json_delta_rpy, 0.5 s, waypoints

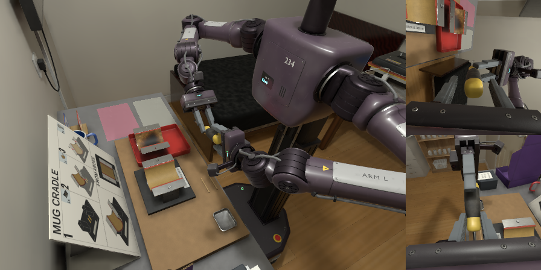R 367 -4 253, 3 86 -51, 100 -3 0, 25. L 367 55 262, -3 -94 -34, 3 -34 94, 60. Base. Camera 666 485 735, -37 -64 -67, -90 44 8

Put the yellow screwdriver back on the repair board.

{"right": {"position": {"x": -0.9, "y": 2.7, "z": -10.2}, "rotation": {"roll": -1.4, "pitch": -0.3, "yaw": 0.0}, "grip": 0.00}, "left": {"position": {"x": 20.6, "y": 136.5, "z": 40.9}, "rotation": {"roll": 14.1, "pitch": -24.6, "yaw": -1.1}}, "base": {"forward": -0.1, "left": 0.1, "turn_left": 0.0}}
